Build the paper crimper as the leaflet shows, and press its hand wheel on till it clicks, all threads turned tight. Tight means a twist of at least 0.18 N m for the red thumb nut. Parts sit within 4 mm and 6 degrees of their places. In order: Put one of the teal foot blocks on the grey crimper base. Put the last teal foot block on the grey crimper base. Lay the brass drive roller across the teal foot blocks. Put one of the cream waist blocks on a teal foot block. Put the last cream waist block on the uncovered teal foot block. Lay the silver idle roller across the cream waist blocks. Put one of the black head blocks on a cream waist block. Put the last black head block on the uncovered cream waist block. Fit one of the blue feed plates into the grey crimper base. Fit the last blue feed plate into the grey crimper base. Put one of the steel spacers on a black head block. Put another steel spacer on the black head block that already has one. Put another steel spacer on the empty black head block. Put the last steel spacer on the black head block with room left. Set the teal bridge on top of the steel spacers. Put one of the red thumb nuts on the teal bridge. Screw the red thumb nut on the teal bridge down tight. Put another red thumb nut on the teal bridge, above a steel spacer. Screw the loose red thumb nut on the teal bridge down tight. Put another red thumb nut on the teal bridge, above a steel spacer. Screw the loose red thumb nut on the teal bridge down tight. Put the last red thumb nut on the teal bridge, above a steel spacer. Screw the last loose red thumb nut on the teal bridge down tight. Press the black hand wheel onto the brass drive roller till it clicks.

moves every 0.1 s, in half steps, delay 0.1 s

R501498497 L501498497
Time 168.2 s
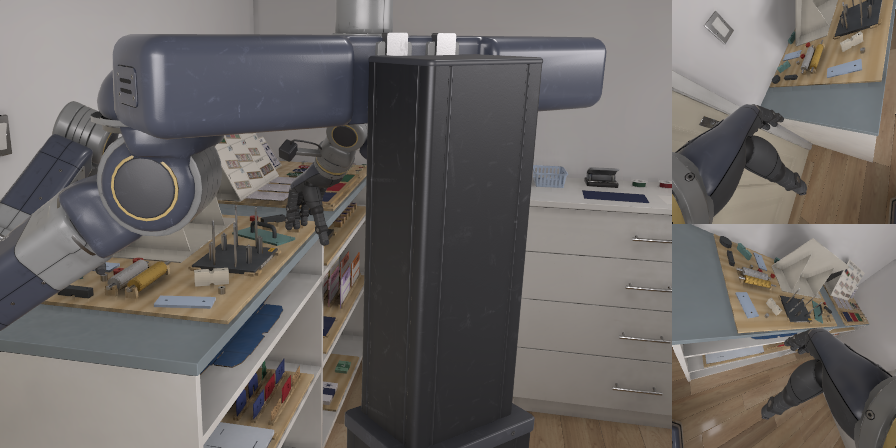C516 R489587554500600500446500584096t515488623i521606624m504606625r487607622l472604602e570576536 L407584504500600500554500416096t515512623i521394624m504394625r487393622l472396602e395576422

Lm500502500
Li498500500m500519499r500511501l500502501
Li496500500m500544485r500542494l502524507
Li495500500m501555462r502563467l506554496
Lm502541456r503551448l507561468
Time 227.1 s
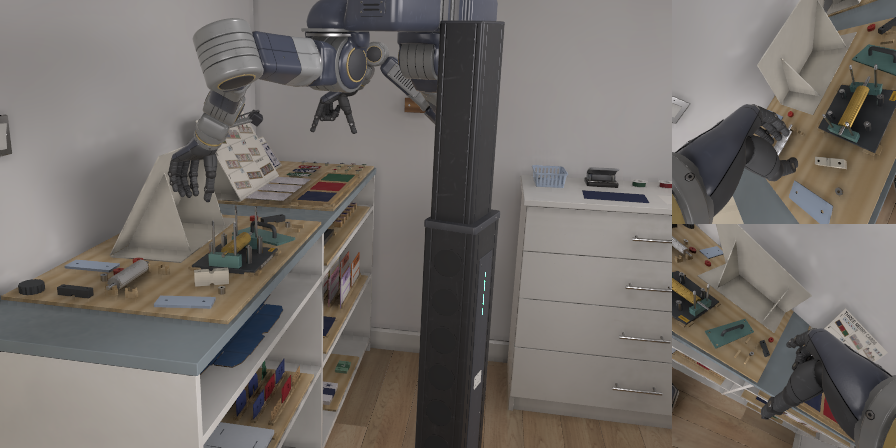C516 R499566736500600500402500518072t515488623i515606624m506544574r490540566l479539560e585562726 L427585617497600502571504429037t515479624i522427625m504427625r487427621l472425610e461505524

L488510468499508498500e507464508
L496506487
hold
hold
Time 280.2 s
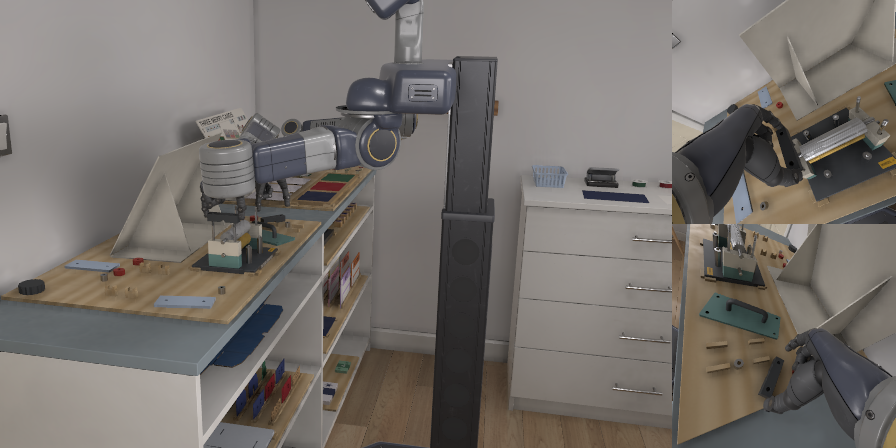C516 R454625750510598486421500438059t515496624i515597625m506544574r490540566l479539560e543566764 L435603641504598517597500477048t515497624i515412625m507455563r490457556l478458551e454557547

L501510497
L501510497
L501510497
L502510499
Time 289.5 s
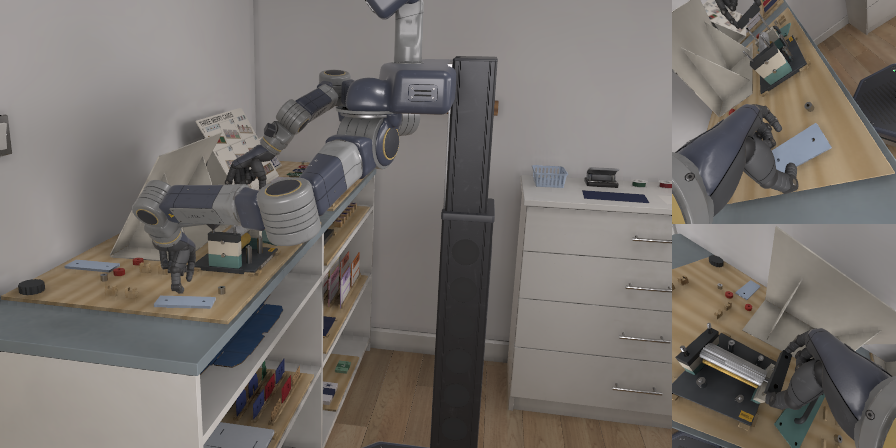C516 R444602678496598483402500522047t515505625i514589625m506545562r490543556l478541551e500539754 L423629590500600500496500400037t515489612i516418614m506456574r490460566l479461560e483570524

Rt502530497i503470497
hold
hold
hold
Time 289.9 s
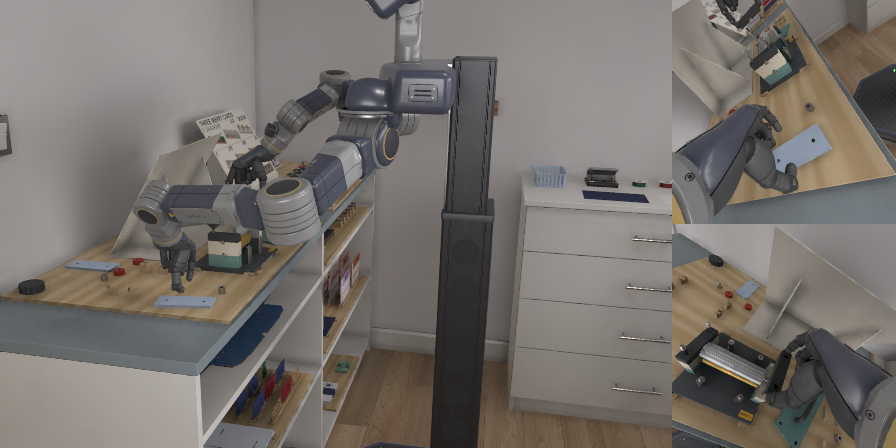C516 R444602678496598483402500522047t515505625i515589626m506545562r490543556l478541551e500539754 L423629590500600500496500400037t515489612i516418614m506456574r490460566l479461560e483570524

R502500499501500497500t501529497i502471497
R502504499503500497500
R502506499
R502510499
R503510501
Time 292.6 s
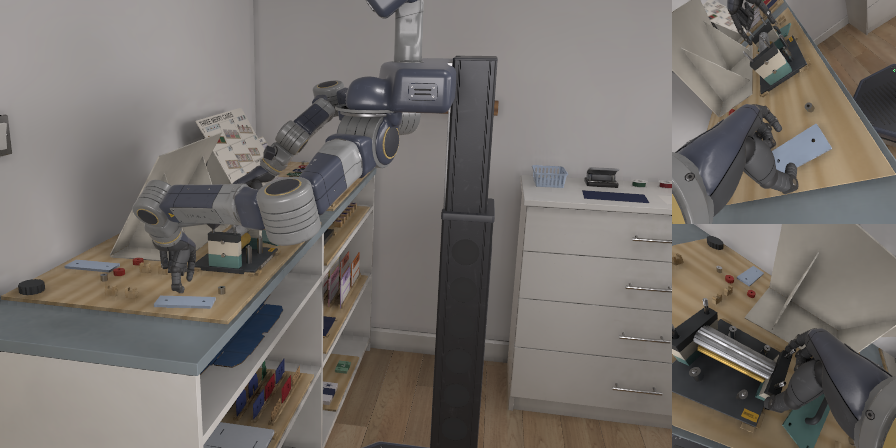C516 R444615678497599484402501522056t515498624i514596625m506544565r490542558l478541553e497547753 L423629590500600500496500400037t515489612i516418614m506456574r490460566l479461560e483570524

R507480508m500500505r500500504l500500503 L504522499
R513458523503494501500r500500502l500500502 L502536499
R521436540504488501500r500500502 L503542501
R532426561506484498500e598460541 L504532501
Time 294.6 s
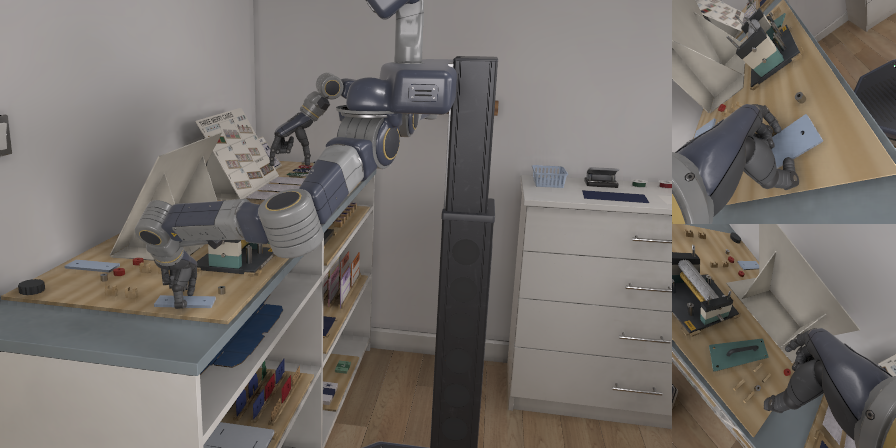C516 R468588728500600500401500486057t515497624i514596625m506543574r490540566l478539560e566548760 L423639590500600500496500400028t517482607i517423608m506456566r490458560l478460554e484576525

L502488499t499490498i501511497m500499498r499499498l500499498
L503482501
L501474502e496482495
L501464504500496500500
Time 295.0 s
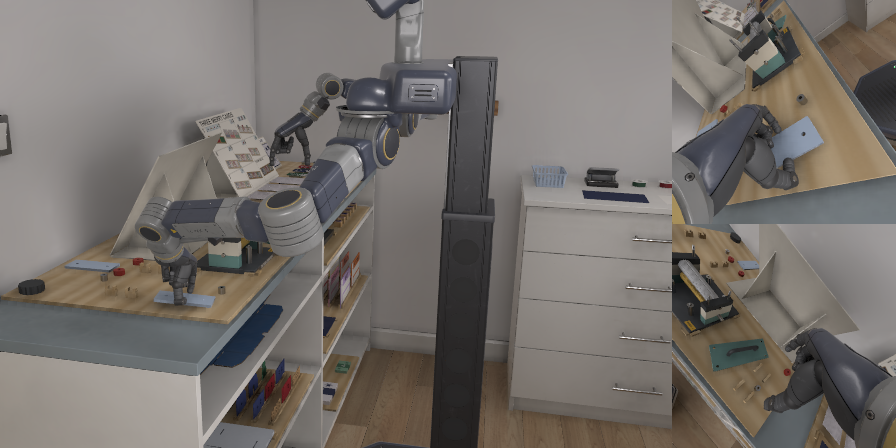C516 R468588728500600500401500486057t515497624i514596625m506543574r490540566l478539560e566548760 L423636590500600500496500400028t516482607i516424608m506455564r490457557l478459552e484575525

L500444513500488500500t501489497i502511496m500500499r500500499
L496426522500478500500
L494408533500468500500e496448489
L492396542500460500500e491430490
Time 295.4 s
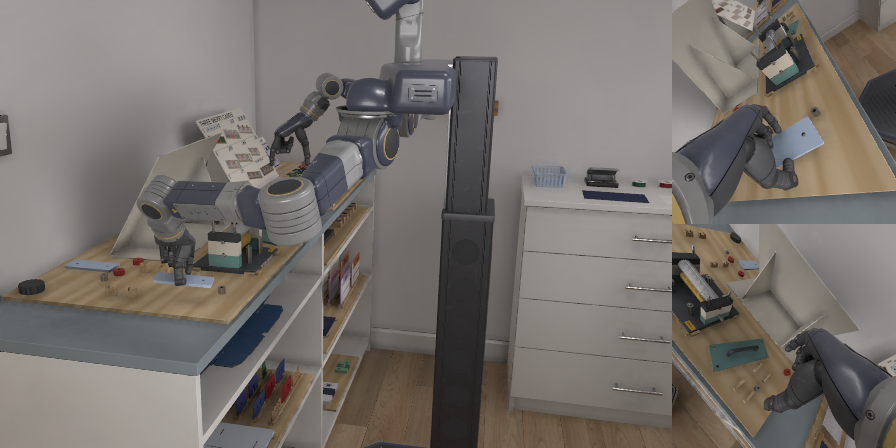C516 R468588728500600500401500486057t515497624i514596625m506543574r490540566l478539560e566548760 L422625593500600500505500400028t516483607i516424608m506455563r490457557l478459551e484569523

L490392549500456500500e484424497
L491392551500454500500e478418505
L491396551500454500500e478416511
L489406554502456499500e475414520
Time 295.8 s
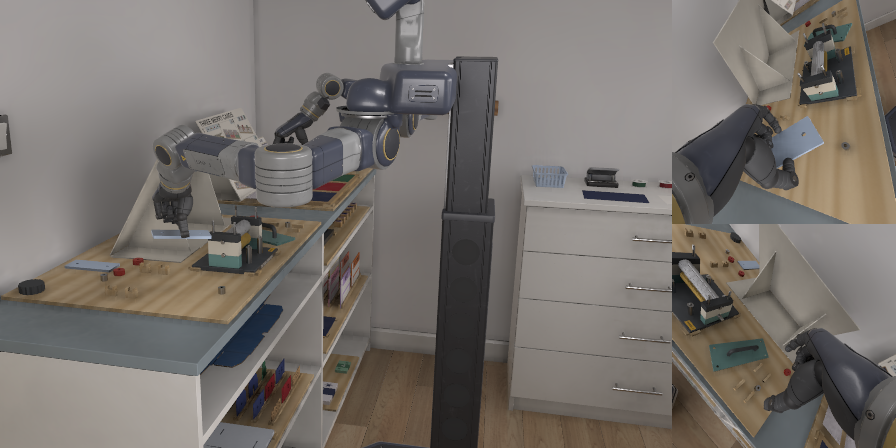C516 R468588728500600500401500486057t515497624i514596625m506543574r490540566l478539560e566548760 L420602603500600499537499407028t516482607i516424608m506455563r490457557l478459551e481552522

L489434554502460499500e472430525
L490462549500464500500e465466530
L492488536500474500500e469498522
L496506522503484501500e479510515
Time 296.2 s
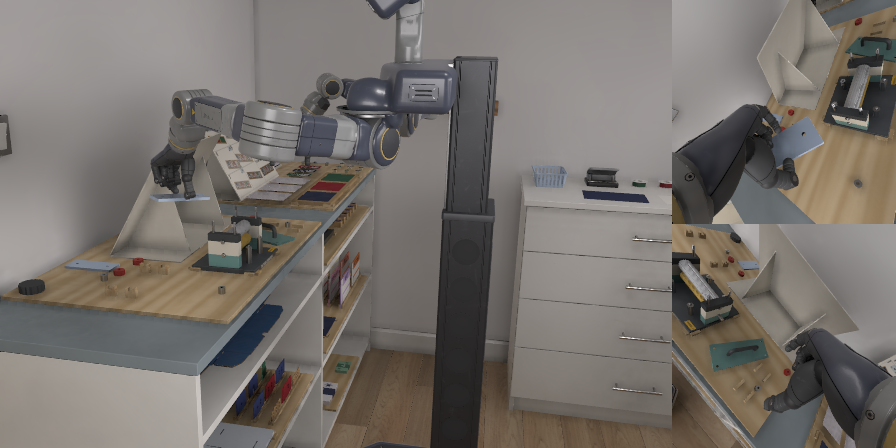C516 R468588728500600500401500486057t515497624i514596625m506543574r490540566l478539560e566548760 L418587613500600499561499420028t516482607i516424608m506455563r490457557l478459551e474538528

Le493508504
L503502501
L502500499500500500500
hold
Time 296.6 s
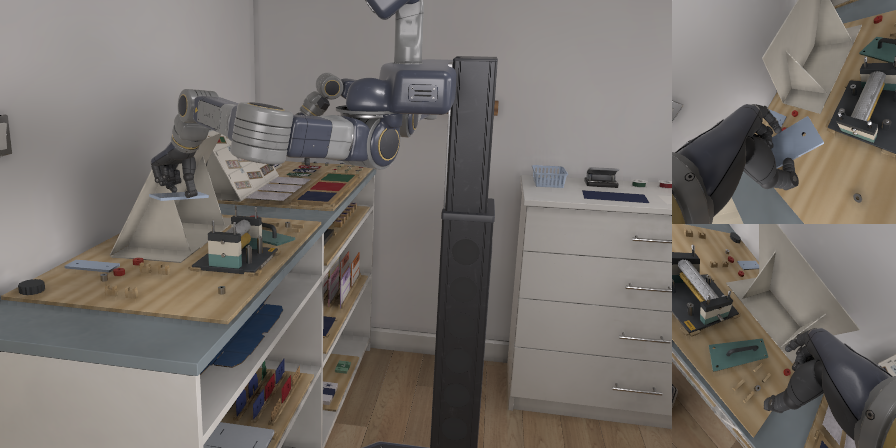C516 R468588728500600500401500486057t515497624i514596625m506543574r490540566l478539560e566548760 L417587618500600500568500427028t516482607i516424608m506455563r490457557l478459551e472539529

hold
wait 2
L503500497
hold
hold
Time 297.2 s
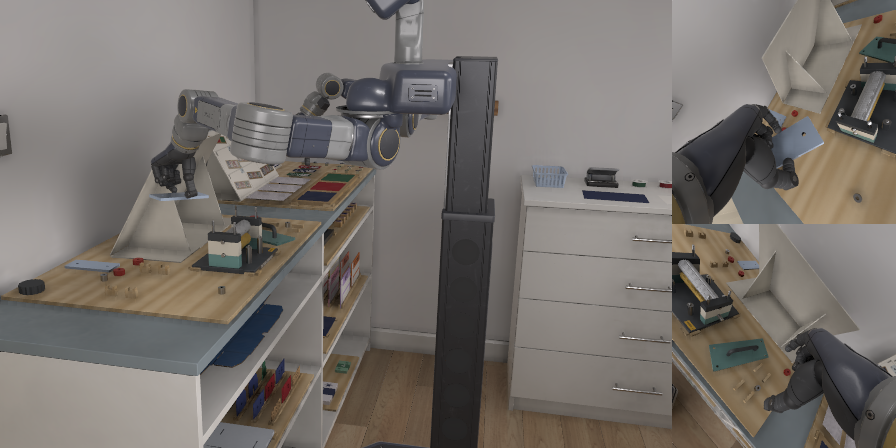C516 R468588728500600500401500486057t515497624i514596625m506543574r490540566l478539560e566548760 L416588618500600500568500427028t516482607i516424608m506455563r490457557l478459551e472539529

hold
Le496512501
Le494530500
Le492544500
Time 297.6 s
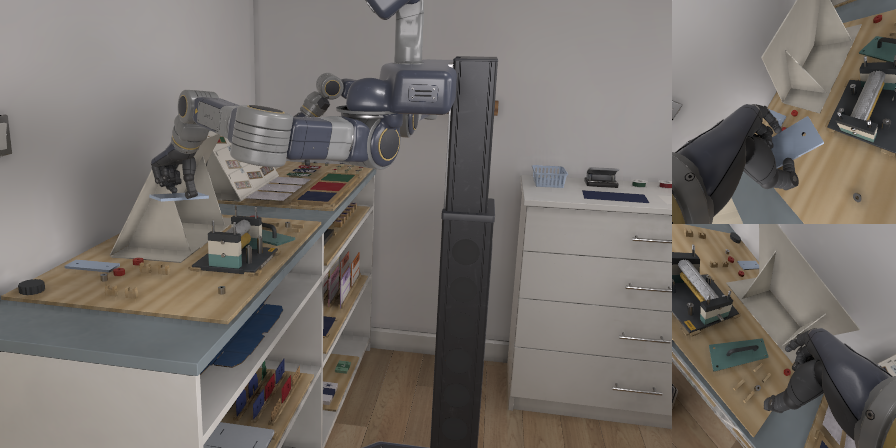C516 R468588728500600500401500486057t515497624i514596625m506543574r490540566l478539560e566548760 L417588617500600500568500427028t516482607i516424608m506455563r490457557l478459551e472540529

Le492534502
hold
hold
hold
hold
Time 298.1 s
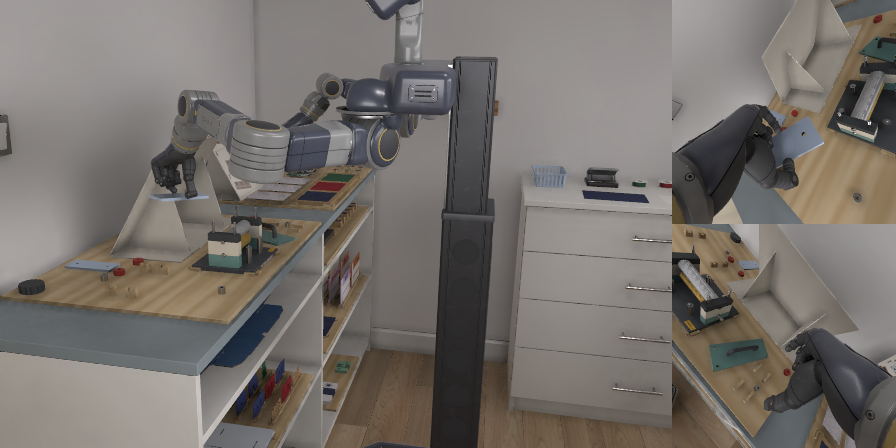C516 R468588728500600500401500486057t515497624i514596625m506543574r490540566l478539560e566548760 L417588617500600500568500427028t516482607i516424608m506455563r490457557l478459551e471547529

B500501497
B499503489
B497506479
B496509469
B495512459
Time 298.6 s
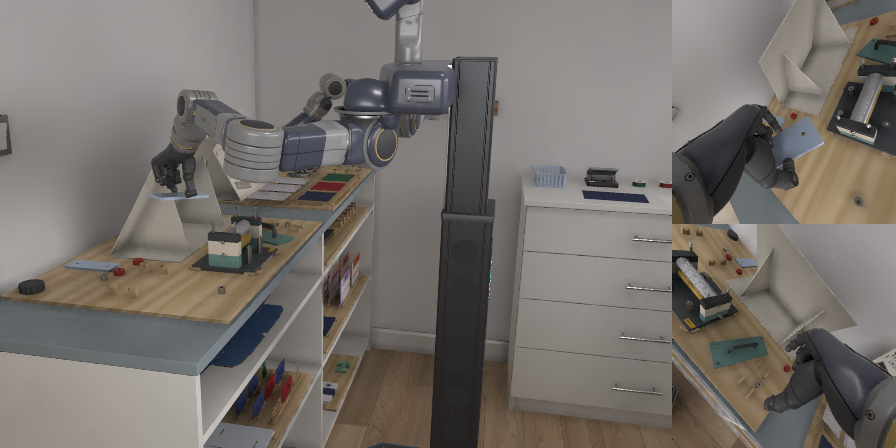C516 R471588730500600500401500489057t515497624i514596625m506543574r490540566l478539560e571548758 L416588621500600500566500425028t516482607i516424608m506455563r490457557l478459551e467547530

B495515450
B494517442
B493518435
B493520430
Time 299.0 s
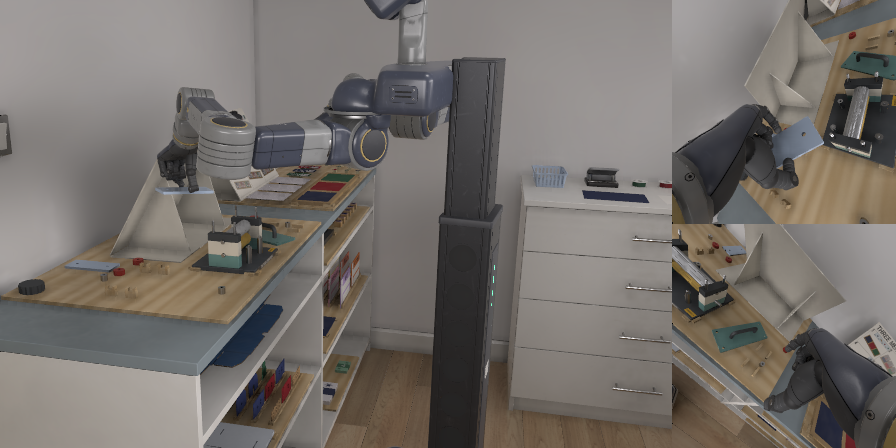C516 R485588733500600500400500502057t515497624i514596625m506543574r490540566l478539560e590548747 L416588631500600500556500417028t516482607i516424608m506455563r490457557l478459551e454546537

B493522426
B492523423
B492523422
B492522422
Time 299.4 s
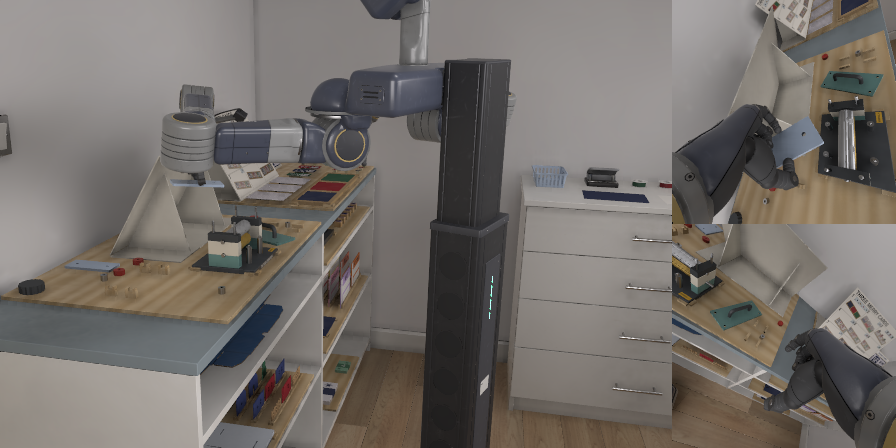C516 R509588735500600500403500524057t515497624i514596625m506543574r490540566l478539560e614548725 L420588651500600500537500407028t516482607i516424608m506455563r490457557l478459551e435546551

B492522423
B493521426
B493520431
B493518437
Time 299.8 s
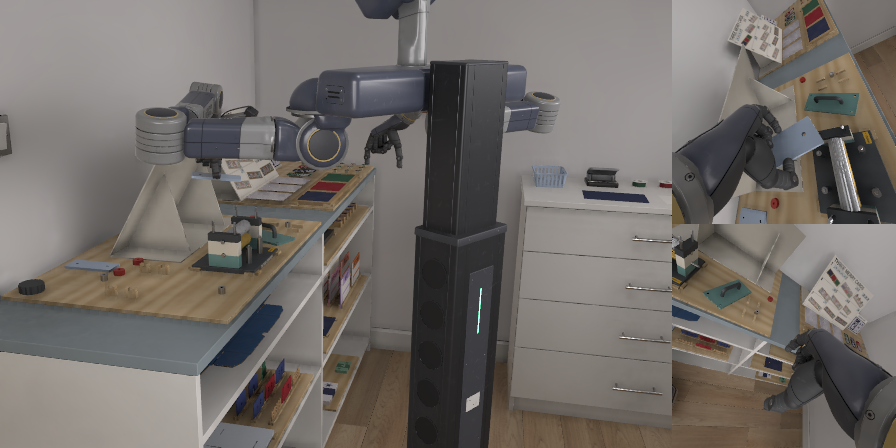C516 R537588730500600500412500548057t515497624i514596625m506543574r490540566l478539560e635549696 L429588672500600500511500401028t516482607i516424608m506455563r490457557l478459551e419546569

B494516444
B495514452
B496512461
B497509471
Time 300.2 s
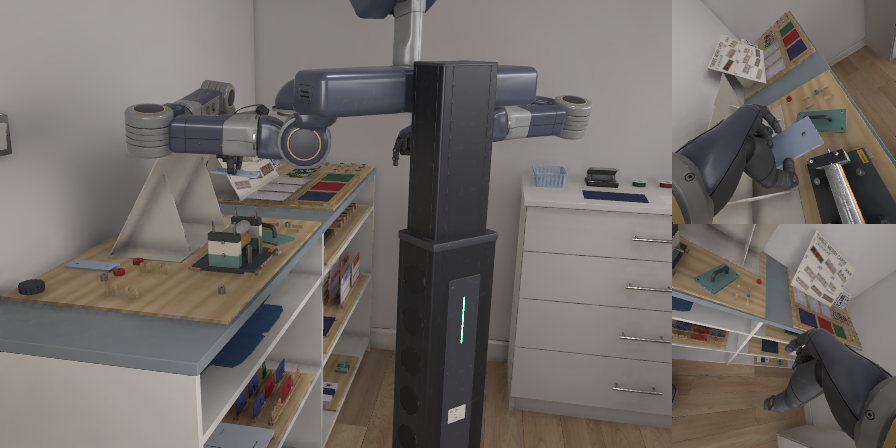C516 R554588722500600500422500563057t515497624i514596625m506543574r490540566l478539560e645549673 L438588684500600500493500400028t516482607i516424608m506455563r490457557l478459551e410546585

B498505481
B499502491
hold
hold
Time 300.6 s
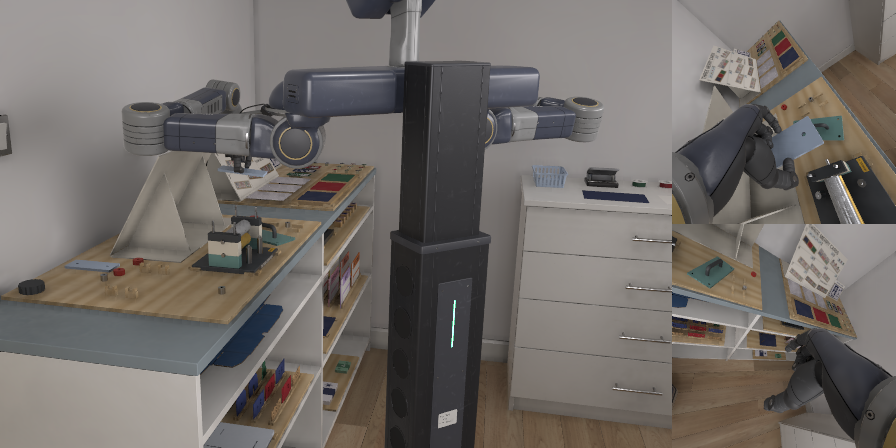C516 R560588719500600500426500568057t515497624i514596625m506543574r490540566l478539560e647548664 L441588688500600500487500401028t516482607i516424608m506455563r490457557l478459551e408546591

hold
hold
L506506506500492500500
L516516518500482500500
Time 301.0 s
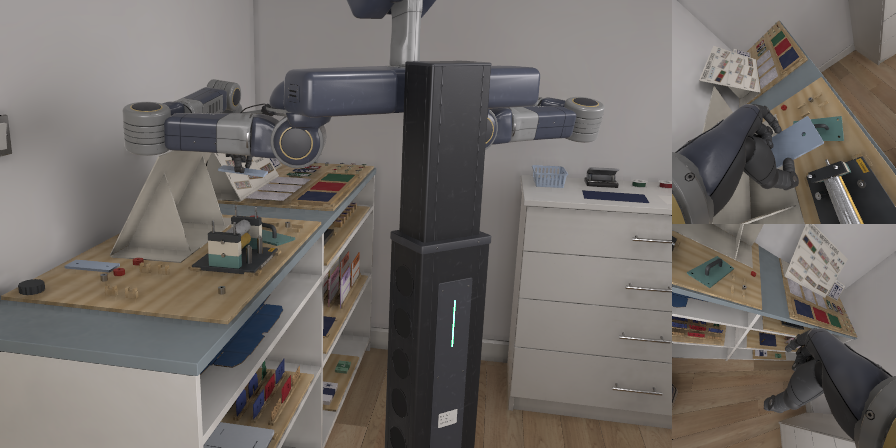C516 R560588719500600500426500568057t515497624i514596625m506543574r490540566l478539560e647548664 L442588689500600500487500401028t516482607i516424608m506455563r490457557l478459551e408546591

L530534535500466500500
L543548552500448500500
L553558563501438502500
L557562570501432502500
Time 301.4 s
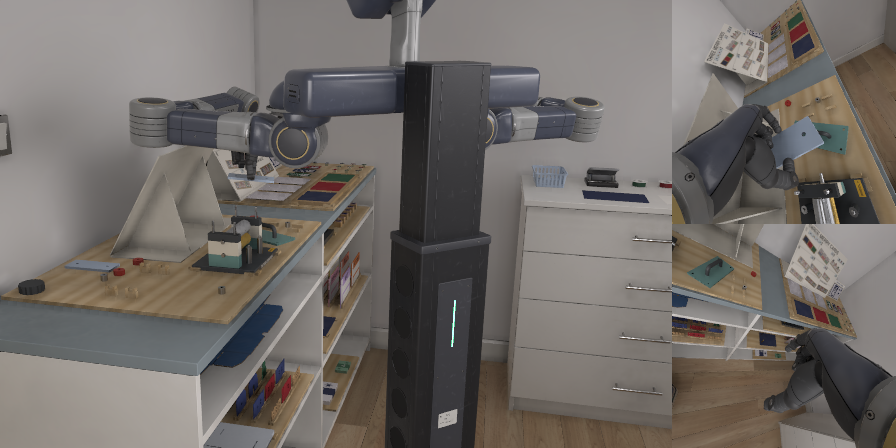C516 R560588719500600500426500568057t515497624i514596625m506543574r490540566l478539560e647548664 L448595696501600499513499401028t516482607i516424608m506455563r490457557l478459551e409544603

L558564572503430501500e559522651
L555566571503430501500e576528644
L555568569500430500500e593540637
L554568567500430500500e609550621
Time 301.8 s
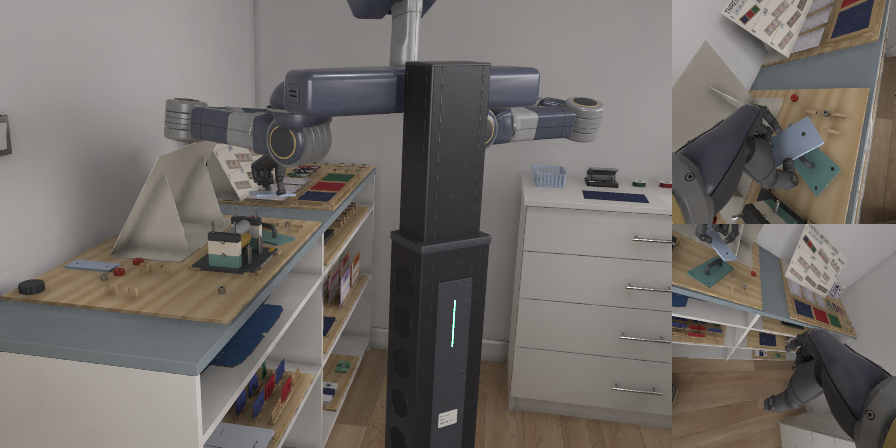C516 R560588719500600500426500568057t515497624i514596625m506543574r490540566l478539560e647548664 L460610712501600500560500420028t516482607i516424608m506455563r490457557l478459551e421548634

L550568560501434502500e615554600
L543566552501440502500e615546580
L533556538501450502500
L523542526501462502500
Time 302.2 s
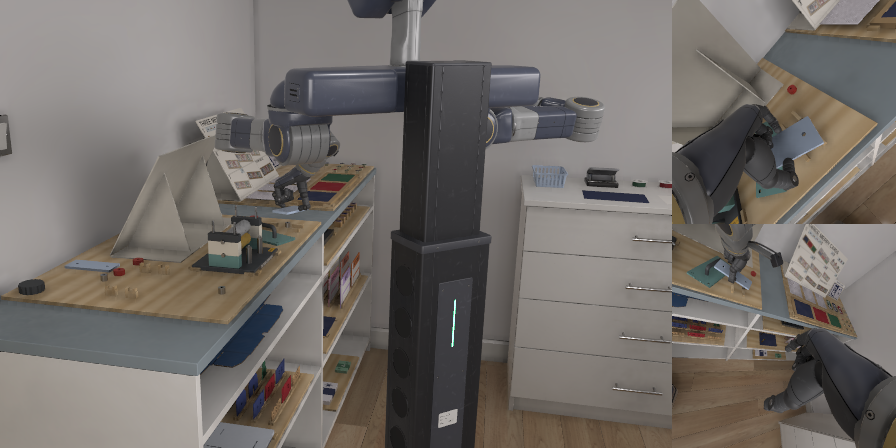C516 R561588719500600500426500568057t515497624i514596625m506543574r490540566l478539560e647548664 L471625726500600500591500458028t516482607i516424608m506455563r490457557l478459551e445558656

L513526515500476500500
L506514505502488499500
L502504499
hold
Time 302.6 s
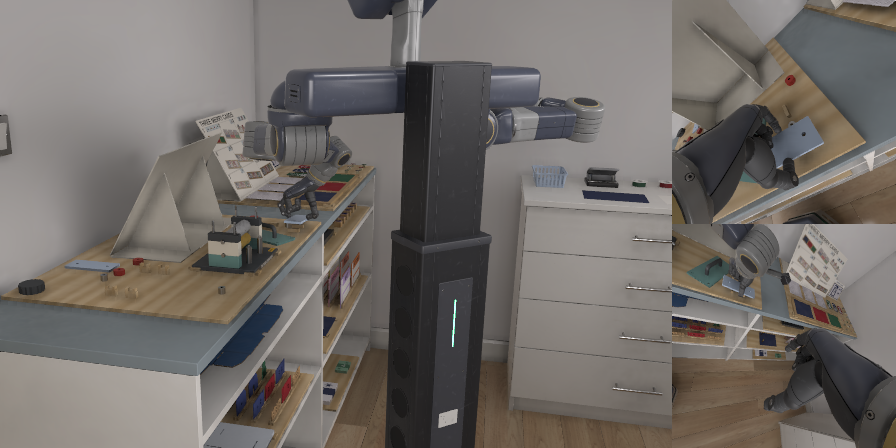C516 R561588719500600500426500568057t515497624i514596625m506543574r490540566l478539560e647548664 L474631731500600500597500478028t516482607i516424608m506455563r490457557l478459551e457563661

L499498498500500500500
hold
hold
hold
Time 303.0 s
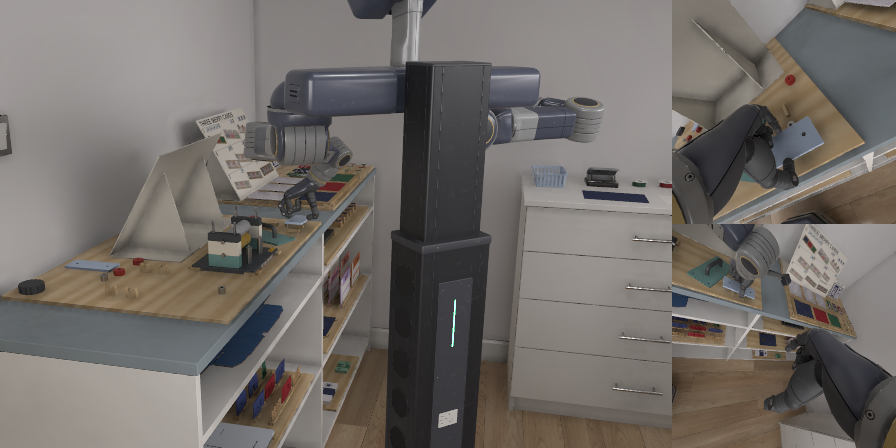C516 R560588719500600500426500568057t515497624i514596625m506543574r490540566l478539560e647548664 L475632731500600500598500478028t516482607i516424608m506455563r490457557l478459551e457564661

L499504496505500496500
L501508496512500492500
L501510496514502491500
L499510498509502495500
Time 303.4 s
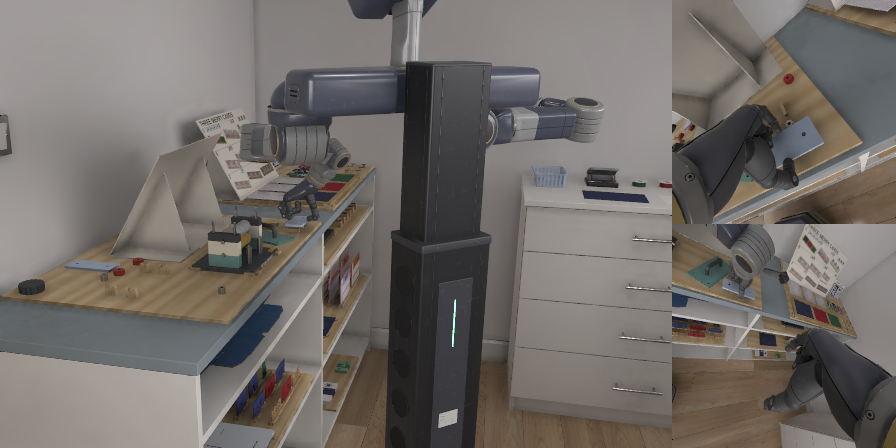C516 R560588719500600500426500568057t515497624i514596625m506543574r490540566l478539560e647548664 L475633731504600506597498478028t516482607i516424608m506455563r490457557l478459551e455564660

L499510498
L501508497
L501508496
L499506496
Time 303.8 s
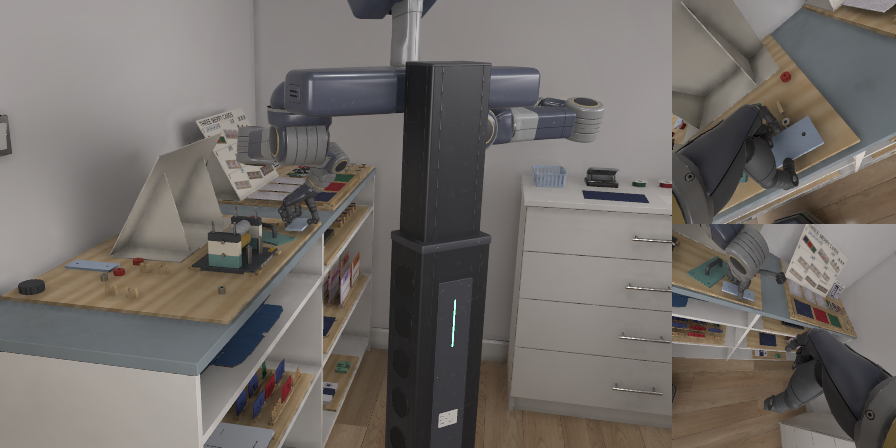C516 R561588719500600500426500568057t515497624i514596625m506543574r490540566l478539560e647548664 L475635731505600508597497477028t516482607i516424608m506455563r490457557l478459551e453566659

hold
hold
hold
Lt500494499i501507498
Lt500499500i500501500
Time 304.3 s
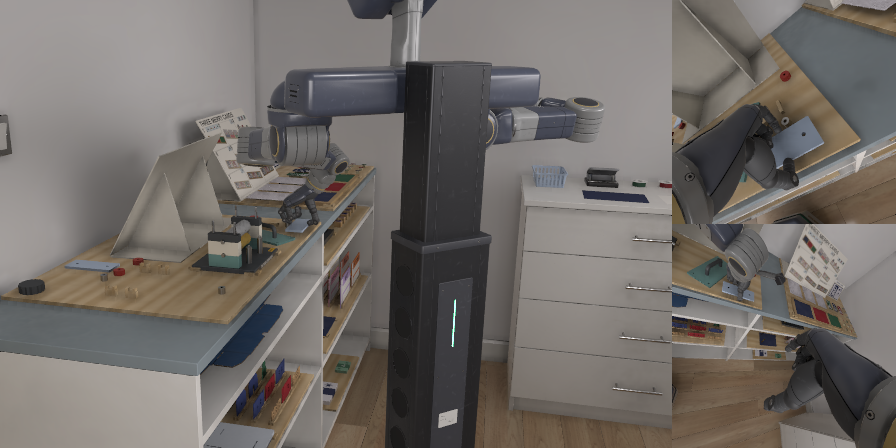C516 R560588719500600500426500568057t515497624i514596625m506543574r490540566l478539560e647548664 L475636731505600508597497477028t516483608i517424608m506455563r490457557l478459551e453567659

Lt500501500i500499500
Lt500502501i500497501
L499498498t499504503i499495503
Lt499506505i499493507m500500502r500501501l500501501
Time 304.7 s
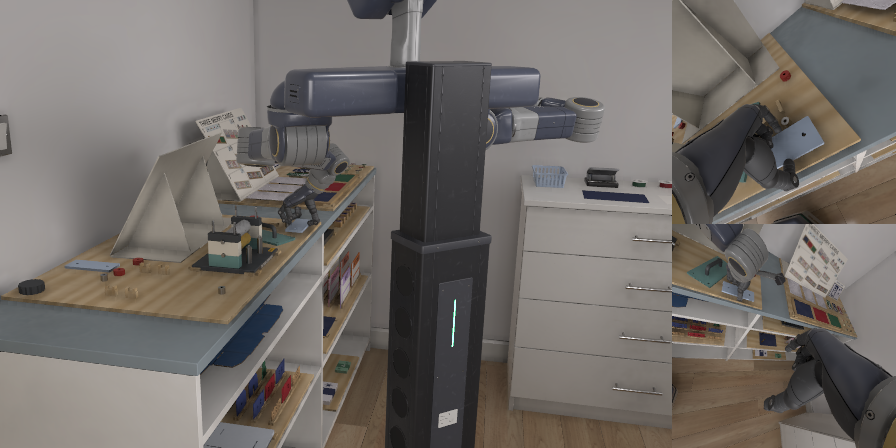C516 R560588719500600500426500568057t515497624i514596625m506543574r490540566l478539560e647548664 L475636731505600508597497477031t516484608i517422608m506455563r490457557l478459551e453567659

Lt499505506i499494508m500501505r500502504l501501504
Lm500500506r500501503l500501503
Lm500500506r501503504l501502504
Lt500501501i500501500m500500505r500501505l501501504
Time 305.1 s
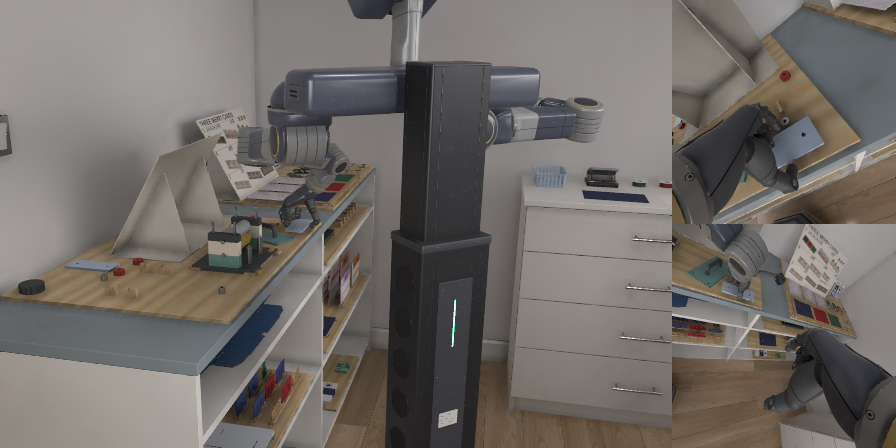C516 R560588719500600500426500568057t515497624i514596625m506543574r490540566l478539560e647548664 L475636731505600508597497477040t515490615i515415617m506456569r490459560l478460554e453567659

Lm500501504l501501504
Lm500501503r500499503
Lr500500502
Ll500500501
Lr500500501
L499496496
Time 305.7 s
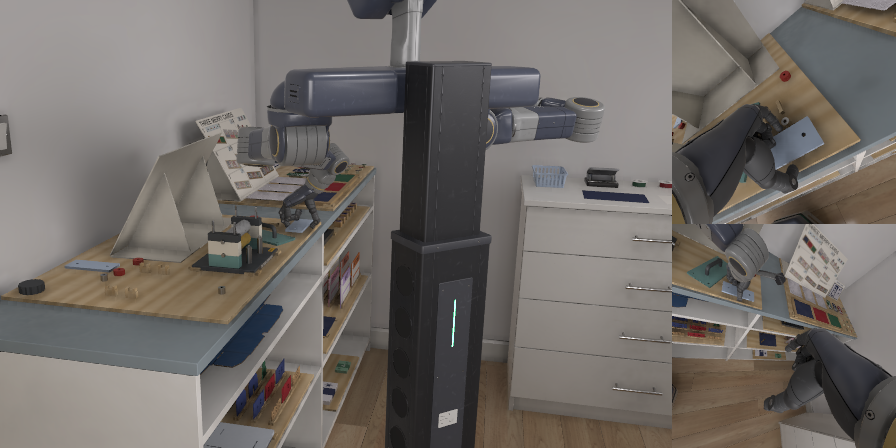C516 R560588719500600500426500568057t515497624i514596625m506543574r490540566l478539560e647548664 L475636731505600508597497477040t515491615i515416616m506457574r490460565l479461559e453567659

L499490496
L499480498500502500500
L499468498500510500500
L497462497500524500500e472472492
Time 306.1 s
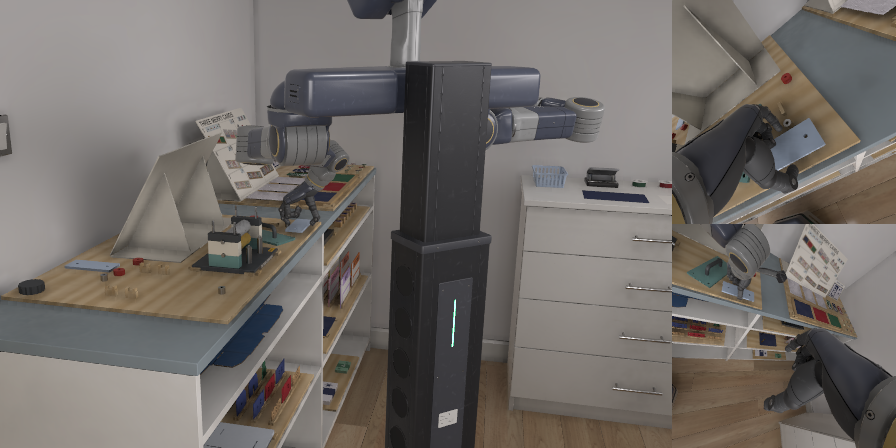C516 R560588719500600500426500568057t515497624i514596625m506543574r490540566l478539560e647548664 L475633731505600508597497475040t515491615i515416616m506457574r490460566l479461560e453566659

L495468497499544503500e460468485
L495478497499560503500
L495490497497572503500
L495494497497578505500e444490463
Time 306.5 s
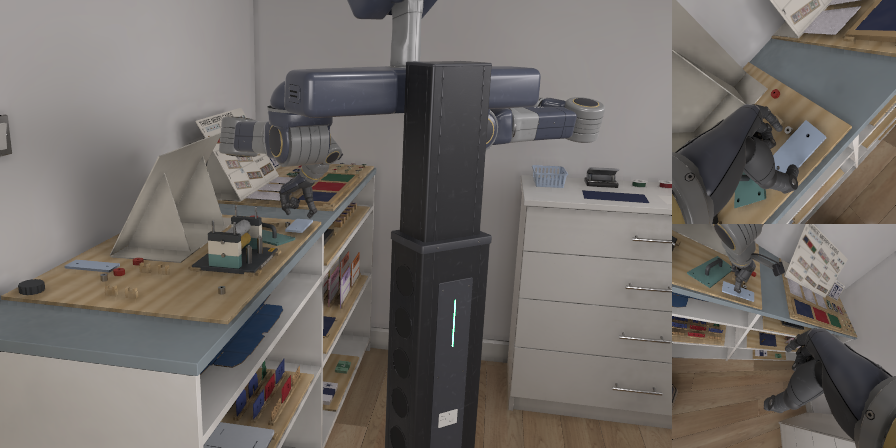C516 R561588719500600500426500568057t515497624i514596625m506543574r490540566l478539560e647549664 L475627731505600505585498448040t515491615i515416616m506457574r490460566l479461560e444560655

L495498497499580504500
L495498497501580504500e449492457
L495498497501580504500
L495498497501578504500e464494465
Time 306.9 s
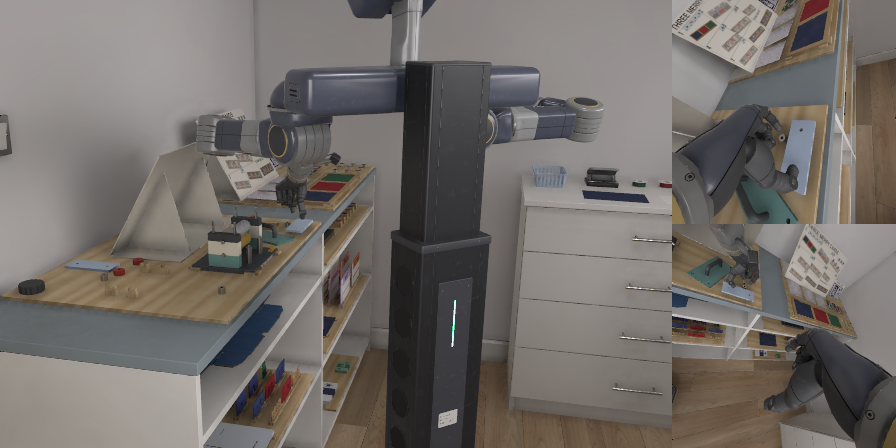C516 R560588719500600500426500568057t515497624i514596625m506543574r490540566l478539560e647548664 L473627731503600501541500409040t515491615i515416616m506457574r490460566l479461560e432558647

L495498497501572504500
L495498497503560503500
L497498499503542501500
L497498499500524500500e496502495
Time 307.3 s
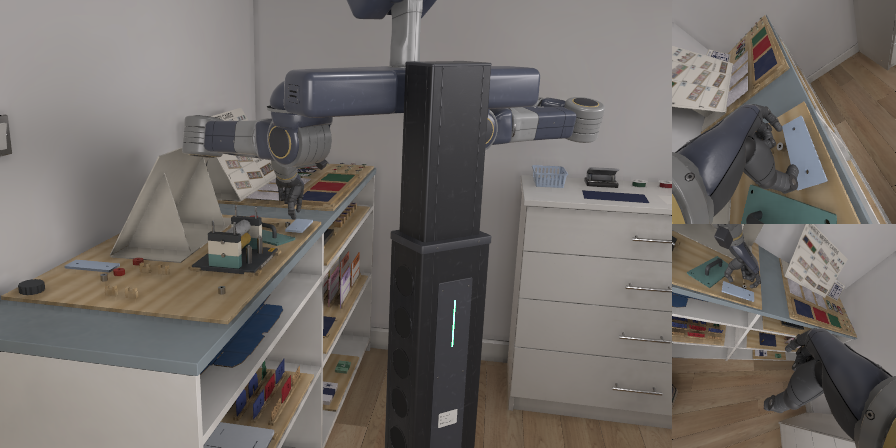C516 R560588719500600500426500568057t515497624i514596625m506543574r490540566l478539560e647549664 L472627731500600501485501401040t515491615i515416616m506457574r490460566l479461560e426558640

L499498498500510500500
hold
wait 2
Li500498500
Lt500508503i500489500m499497509r500500503
